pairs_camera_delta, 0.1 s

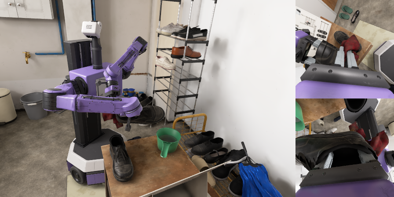R -106 85 981, -18 24 96, -98 3 -19, 77. L -199 56 1000, 4 98 -18, -59 18 79, 10. Base. Camera 1277, 6 -90 -43

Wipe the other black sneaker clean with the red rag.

R: position x=+0 y=-1 z=+0 rotation rx=+0.3 ry=+0.2 rz=-0.4 grip=+17 | L: position x=+0 y=-1 z=+0 rotation rx=-0.2 ry=+0.0 rz=-0.1 grip=-4 | base forward=+0 left=+0 turn_left=+0.0
